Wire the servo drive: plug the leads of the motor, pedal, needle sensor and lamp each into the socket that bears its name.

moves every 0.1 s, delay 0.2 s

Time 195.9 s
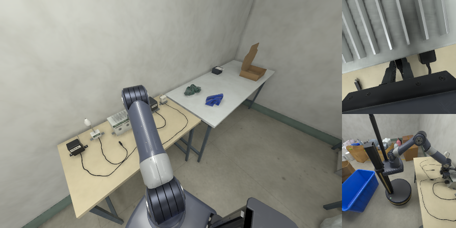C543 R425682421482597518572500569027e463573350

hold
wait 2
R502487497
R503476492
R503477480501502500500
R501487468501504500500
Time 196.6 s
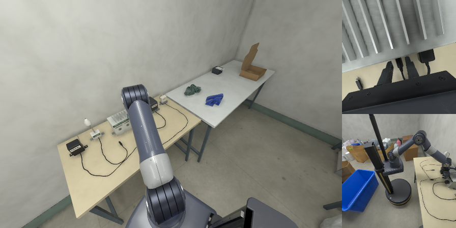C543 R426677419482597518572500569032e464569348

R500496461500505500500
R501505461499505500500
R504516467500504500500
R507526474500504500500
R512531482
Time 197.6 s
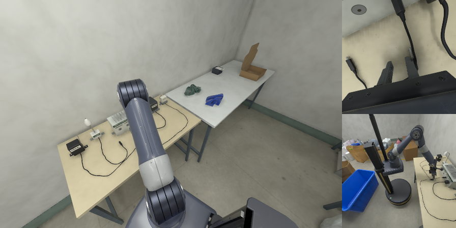C543 R439691396484597520579500561032e466562343

R514500500
hold
hold
R501505499500499500500
R501510499500498500500
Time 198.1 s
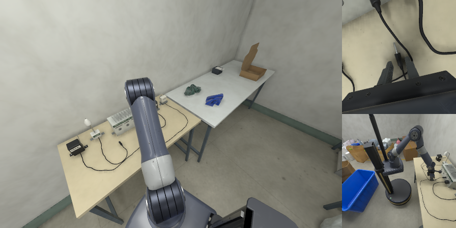C543 R445691397484597520579500562032e470562344

R501510499
R500507500500499500500
R500504500
hold
hold
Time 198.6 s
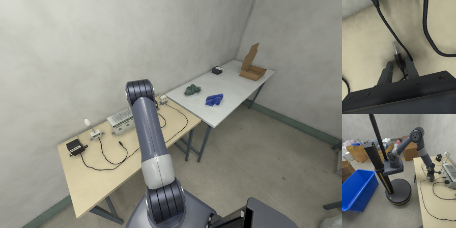C543 R445695397484597520577500563032e469565347

R501499499500500500468
hold
hold
R500500500
hold
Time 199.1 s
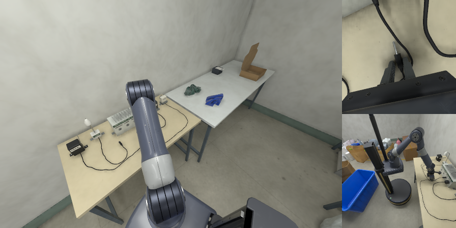C543 R445695397484597520577500564015e469565347

hold
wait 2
R498489499
R494477499
R488466497500499500500
R481462496500498500500
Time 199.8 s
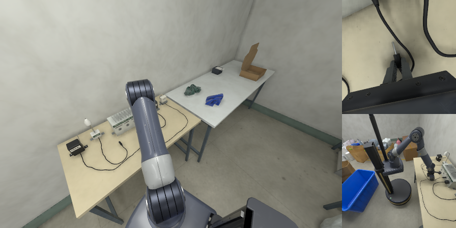C543 R444691397484597520577500563014e469562344

R471469494500498500500
R461481492500497500500
R455492491500497500500
R455499491500497500500
R459505493500497500500
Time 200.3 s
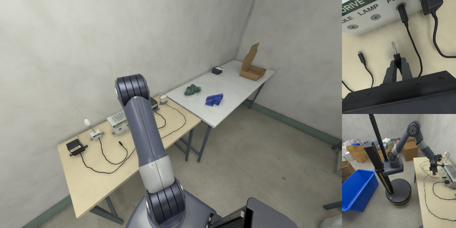C543 R427677393483597519574500567014e463555335

R464508496
R473509500500499501500
R482508501
R492504500
hold
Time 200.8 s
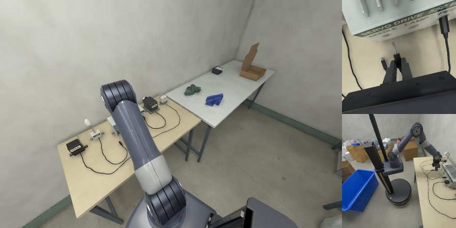C543 R410682391482597518572500569014e453561335

R501499500
hold
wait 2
R499500501
R498501503
R497501503
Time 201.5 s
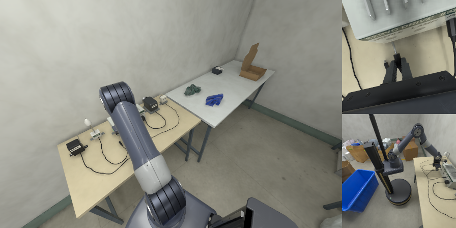C543 R409682392482597519572500569014e453562336

R497500503
R496499504
R495499506
R495499505
hold
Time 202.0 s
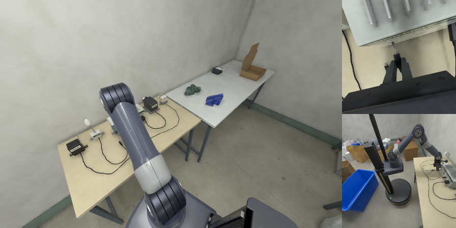C543 R407682393483597518572500569014e451564337

hold
hold
R497500504
R494500508
R491500510
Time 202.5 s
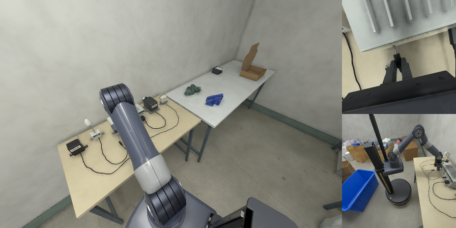C543 R406682395482597519572500569014e451565337

R490499511
R489499512
R488499514
R489499513
R493499508
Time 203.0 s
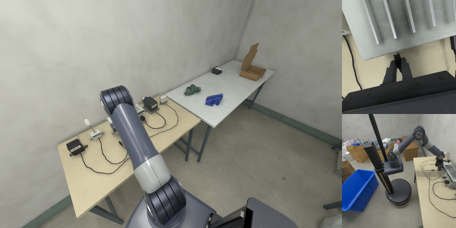C543 R403682398484597516572500569015e449568340

R499499502
R502499499
R502499498
R502499498
hold
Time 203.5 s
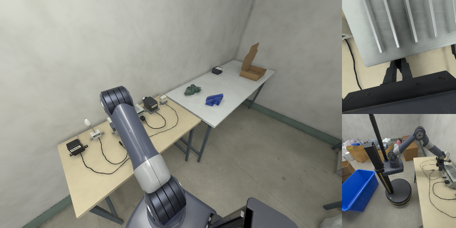C543 R402682398483597518572500569014e450567339

hold
R501499500
R500499501500499500518
hold
hold
hold
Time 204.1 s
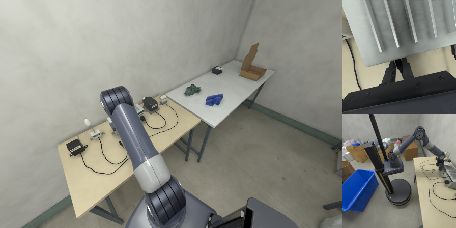C543 R402682399482597518572500570027e450568339

hold
hold
R502489496
R505480490
R507478477
R507485465500500500497
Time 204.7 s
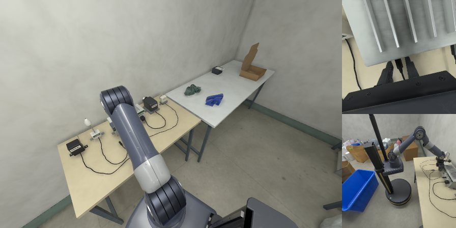C543 R403680398482597518572500570032e451564337

R507497460
R507509461500499500500
R503521471
R499527484
R497527494
